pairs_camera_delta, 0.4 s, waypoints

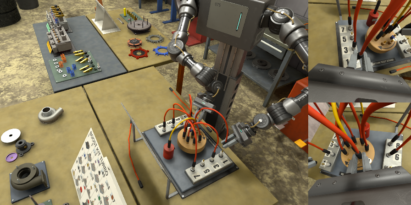R 223 101 1223, -45 89 7, -79 -43 44, 15. L 353 208 1140, -72 57 40, -12 -66 74, 15. Base. Camera 1876, 2 -74 -68

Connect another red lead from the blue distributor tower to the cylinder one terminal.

R: position x=-14 y=-4 z=+1 rotation rx=-0.6 ry=+1.5 rz=+1.4 grip=-15 | L: position x=+1 y=+3 z=+0 rotation rx=+0.0 ry=-0.3 rz=-0.3 grip=-15 | base forward=+0 left=+0 turn_left=+0.0
